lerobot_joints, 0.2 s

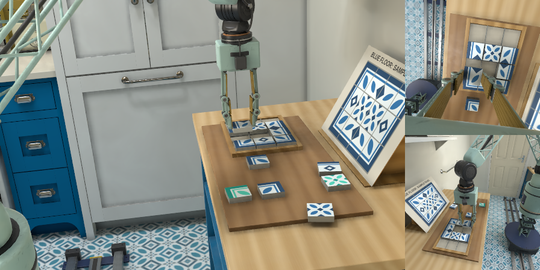R joints -45 48 86 -1 46 -44, 653 617 98, 0 -1 -100, 100 -1 0, 57. Torso joints 153. Camera 420 -867 667, 7 92 -38, 99 -11 -8
{"j1.pos": -44.9, "j2.pos": 47.9, "j3.pos": 86.4, "j4.pos": -0.7, "j5.pos": 46.3, "j6.pos": -44.0, "grip.pos": 32, "t1.pos": 153.3}

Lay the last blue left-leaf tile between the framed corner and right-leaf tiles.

{"j1.pos": -45.5, "j2.pos": 49.0, "j3.pos": 85.6, "j4.pos": 0.1, "j5.pos": 45.2, "j6.pos": -43.9, "grip.pos": 30, "t1.pos": 153.3}
